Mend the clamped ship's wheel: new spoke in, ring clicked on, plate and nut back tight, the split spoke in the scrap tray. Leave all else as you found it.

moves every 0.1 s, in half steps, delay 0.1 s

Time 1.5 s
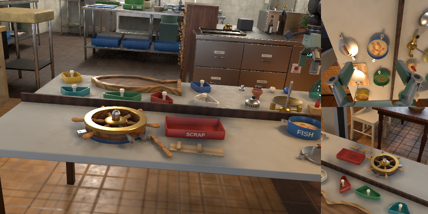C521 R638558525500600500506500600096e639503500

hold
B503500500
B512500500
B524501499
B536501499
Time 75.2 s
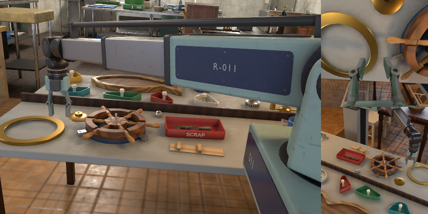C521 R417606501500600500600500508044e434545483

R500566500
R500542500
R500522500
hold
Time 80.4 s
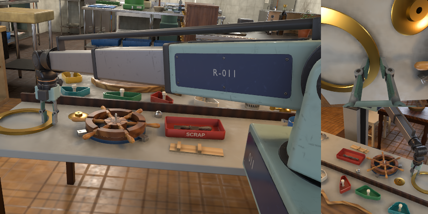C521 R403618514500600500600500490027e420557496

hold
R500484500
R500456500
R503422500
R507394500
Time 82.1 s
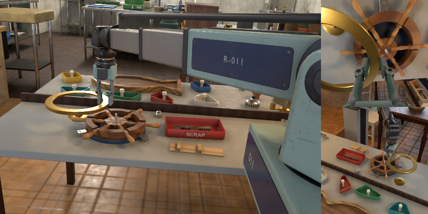C521 R459594511500600500600500490027e469535490

R670510488
R647524488
R611540491
R568552493
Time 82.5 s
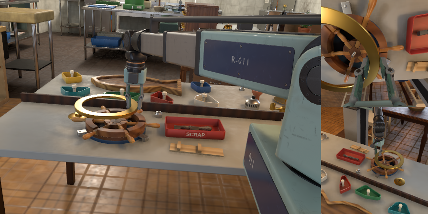C521 R484597509500600500600500490027e493536487

R533548497
R513534500
hold
hold
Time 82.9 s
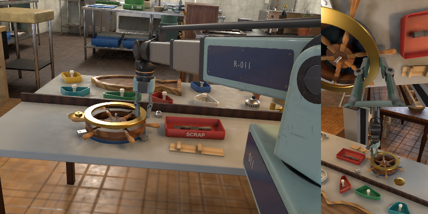C521 R491603508501600500600499490027e501542486

hold
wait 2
R500502497500500503500
R500506497
R500510497
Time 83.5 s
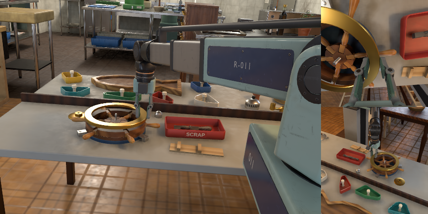C521 R491604509501600500600499490027e501543486

R499510498
R499512498
R500512500
R500512500
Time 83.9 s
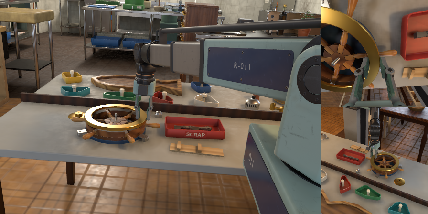C521 R491606508500600500600500490027e501545486

R500510500
R500506500
R500504500498500501517
hold
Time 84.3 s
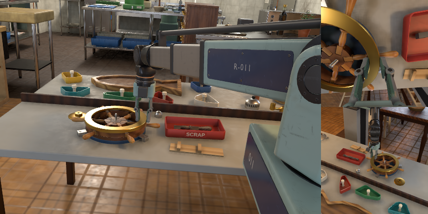C521 R491608508500600500600500490027e501546486

hold
hold
hold
hold
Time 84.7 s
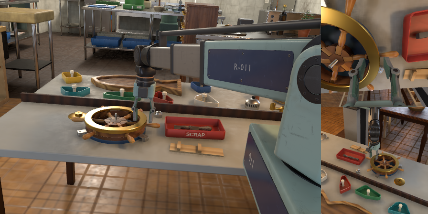C521 R491608508500600500600500490044e501546486

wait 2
R500478500
R503454498
R521436489
R545434476
